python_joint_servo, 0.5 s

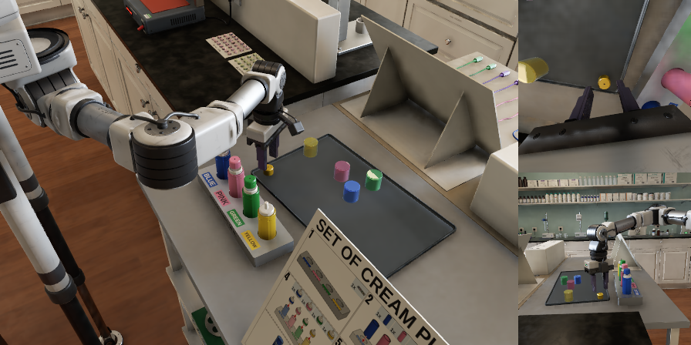R joints 76 97 -98 118 -87 80 -80, 649 -135 911, -1 0 -100, -86 -50 0, 43. Torso joints 678. Base. Camera 226 -892 1654, 34 66 -67, 87 -49 -3
arm.servo_j([1.332, 1.697, -1.714, 2.056, -1.519, 1.389, -1.390])
arm.gripper.move(0.043)
torso.move(0.678)
base.move(0.000, 0.000, 0.000)

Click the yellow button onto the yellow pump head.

arm.servo_j([1.321, 1.667, -1.762, 2.046, -1.566, 1.359, -1.383])
arm.gripper.move(0.014)
